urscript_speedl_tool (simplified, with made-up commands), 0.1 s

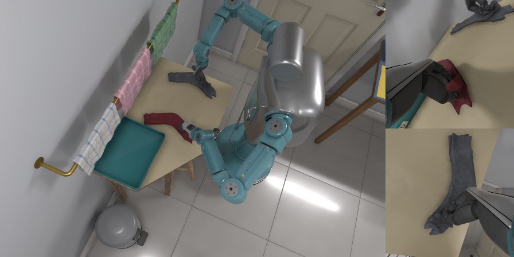R 201 1385 870, 50 64 -58, -42 77 48, 0, tips 15 40 125, 23 50 125, 4 50 125. L 109 1395 581, -2 100 3, 65 4 -76, 30, tips 15 -27 124, 21 -73 125, 4 -71 125. Base. Camera 2213, 9 91 40, 100 -10 0

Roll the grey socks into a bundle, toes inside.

right: speedl(in_tool([0.001, -0.004, -0.008, -0.16, -0.03, 0.03]), a=5)
right: rq_move(254)
right: set_thumb([-0.005, -0.025, 0.014])
right: set_index([-0.004, 0.015, 0.006])
right: set_middle([0.002, 0.022, 0.006])
left: speedl(in_tool([0.000, 0.000, 0.000, 0.00, 0.00, 0.00]), a=5)
left: rq_move(173)
left: set_thumb([0.000, 0.000, 0.000])
left: set_index([0.000, 0.000, 0.000])
left: set_middle([0.000, 0.000, 0.000])
set_base([0.000, 0.000, 0.00])
